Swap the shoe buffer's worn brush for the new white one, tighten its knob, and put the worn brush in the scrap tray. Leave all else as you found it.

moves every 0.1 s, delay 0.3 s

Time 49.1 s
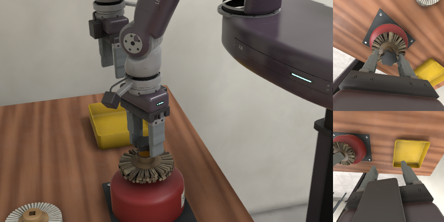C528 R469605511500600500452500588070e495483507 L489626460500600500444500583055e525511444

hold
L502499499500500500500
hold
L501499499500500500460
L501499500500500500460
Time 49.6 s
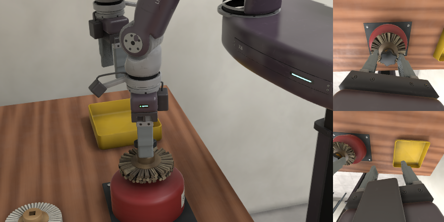C528 R469605511500600500452500588070e495483507 L489626460500600500496500600055e525511445

L502500500500500500460
L502500500500500500490
L502500500500499500490
L502500500500486500490
L502499500500465500500
L502499500500451500500
L502499499500447500500
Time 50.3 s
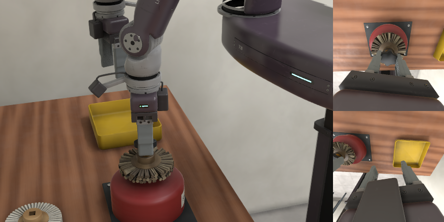C528 R469605511500600500452500588070e494483507 L489626460500600500496500600040e525511444

L502499499500447500500
L502499499501446500500
L502499499501447500500
L502499499501447500500
L502499499501448500500
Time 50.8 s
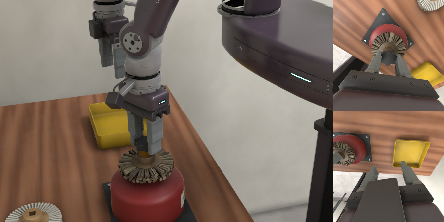C528 R469605511500600500452500588070e495483507 L489626460500600500429500570040e525511445

L503499499501447500500
L503499499501447500500
L503499499501446500500
L503499499501446500500
L503499499501447500500
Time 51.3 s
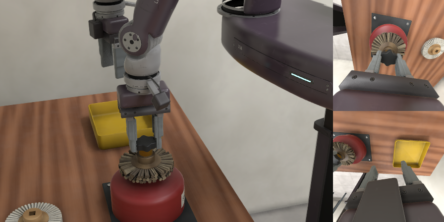C528 R469605511500600500452500588070e495483507 L489626460500600499405500468040e525511445

L503499499501447501500
L503499499501447501500
L503499500501446501500
L503499500501447501500
L503499500501447501500
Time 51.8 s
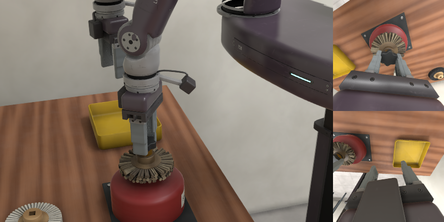C528 R469605511500600500452500588070e495483507 L488626460500600499477499403040e525511445

L503499500501447501500
L503499500501447501500
L503499500500447501500
L503499500500447501500
L503499501500446501500
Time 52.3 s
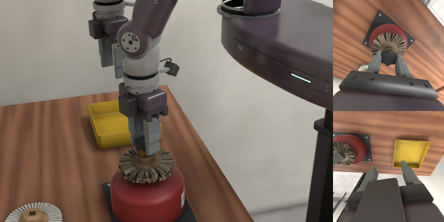C528 R469605511500600500452500588070e495483507 L488626460501600500570499428040e525511444

L503499501500446501500
L503499501500447501500
L502499501500461501500
L502499501500483501500
L502499500500496501500
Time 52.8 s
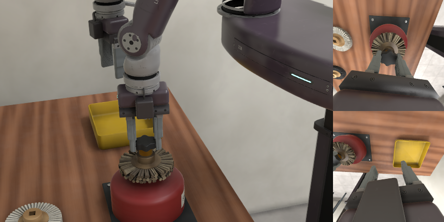C528 R469605511500600500452500588070e495483507 L489626460500600500598500521040e525511444

hold
L502499500500500501515
hold
hold
L501499500
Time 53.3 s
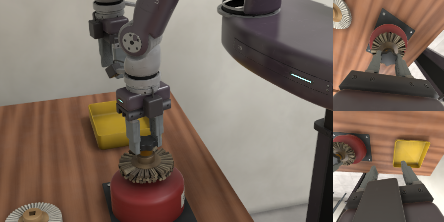C528 R469605511500600500452500588070e495483507 L489626460500600500584500554040e525511444

L501499500500501500500
L501499500500514500500
L501499500500535500500
L501499499500549500500
L501499499500553500500
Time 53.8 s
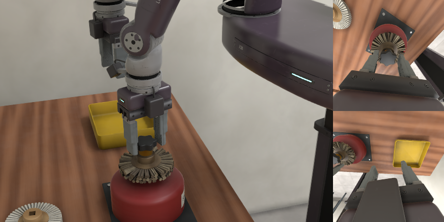C528 R469605511500600500452500588070e495483507 L489626460500600500584500554055e525511444

L501499500500553501500
L501500500500554501500
L502499499500553500500
L502499499500553500500
L501499500500553500500
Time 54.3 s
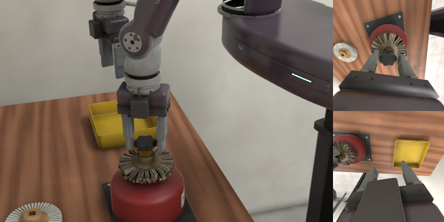C528 R469605511500600500452500588070e495483507 L489626460500600500596500472055e525511444

Re501500500 L501499500499552500500e497499502
L501499500499553501500
L502500500500554500500
L502499499500553500500
L501499499500552500500
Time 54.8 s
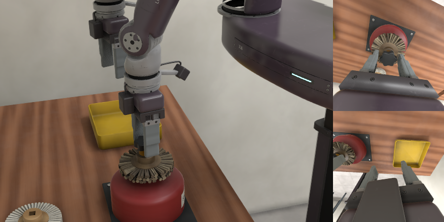C528 R469605511500600500452500588070e495483507 L489626460500600500528500404055e525511445

L501499499500553500500
L502499500500553500500
L502499500500553501500
L501499500500553501500
L501499499499553501500
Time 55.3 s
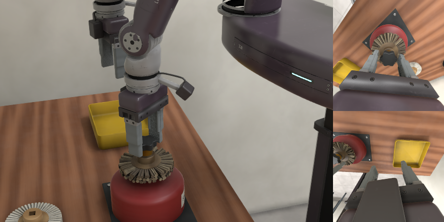C528 R469605511500600500452500588070e495483507 L489626460500600500441500419055e525511444

L501499499499554500500
L501499500500552500500
L501499500500552500500
L502499499500553501500
L502499500500554501500
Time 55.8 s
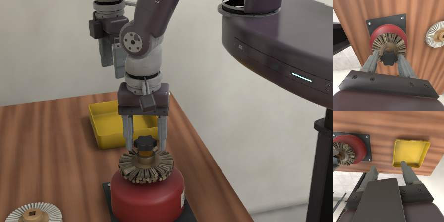C528 R469605511500600500452500588070e495483507 L489626460500600500401500517055e525511445

L501499500500553500500
L501499499500552500500
L501499499500539500500
L501499500500517501500
L501500500500504501500
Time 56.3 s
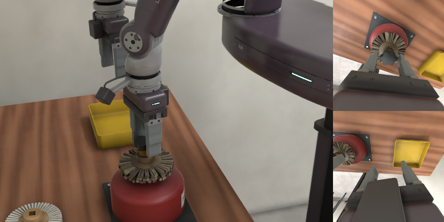C528 R469605511500600500452500588070e495483507 L489626460500600500461500592055e525511445

hold
L502499500500499500460
L501499500500499500460
L501499500500500500460
hold
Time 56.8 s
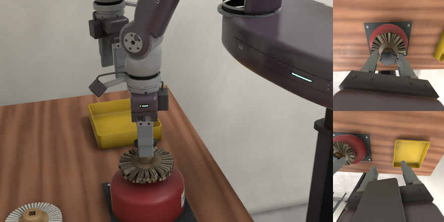C528 R469605511500600500452500588070e495483507 L489626460500600500496500600055e525511445

hold
L501499500500486500500
L501499500500464500500
L501499500500451500500
L501499499501447500500
L501499499501447500500
